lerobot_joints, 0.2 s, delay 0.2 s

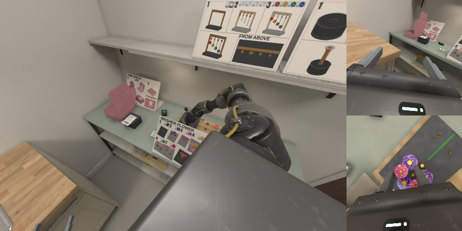R joints 45 69 -92 81 -17 -21 -69, 476 -602 75, 46 -16 -88, -33 -94 0, 51. L joints 15 51 -75 93 38 13 -136, 490 256 162, 81 -58 -7, -58 -81 -5, 110. Torso joints 945. Base. Head -48 45. Camera 106 -60 824, 47 -53 -71, -74 -67 0
{"right_j1.pos": 45.4, "right_j2.pos": 69.1, "right_j3.pos": -91.8, "right_j4.pos": 81.4, "right_j5.pos": -17.2, "right_j6.pos": -20.7, "right_j7.pos": -68.8, "right_grip.pos": 46, "left_j1.pos": 14.8, "left_j2.pos": 50.9, "left_j3.pos": -74.9, "left_j4.pos": 93.0, "left_j5.pos": 37.6, "left_j6.pos": 13.5, "left_j7.pos": -135.6, "left_grip.pos": 100, "t1.pos": 945.3, "forward.pos": 0.0, "left.pos": 0.0, "turn_left.pos": 0.0, "pan.pos": -48.0, "tilt.pos": 45.0}

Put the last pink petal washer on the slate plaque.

{"right_j1.pos": 40.5, "right_j2.pos": 77.7, "right_j3.pos": -91.6, "right_j4.pos": 84.3, "right_j5.pos": -13.9, "right_j6.pos": -20.3, "right_j7.pos": -61.7, "right_grip.pos": 46, "left_j1.pos": 14.8, "left_j2.pos": 50.9, "left_j3.pos": -74.9, "left_j4.pos": 92.9, "left_j5.pos": 37.6, "left_j6.pos": 13.5, "left_j7.pos": -135.5, "left_grip.pos": 100, "t1.pos": 945.2, "forward.pos": 0.1, "left.pos": 0.0, "turn_left.pos": 0.0, "pan.pos": -47.9, "tilt.pos": 45.0}
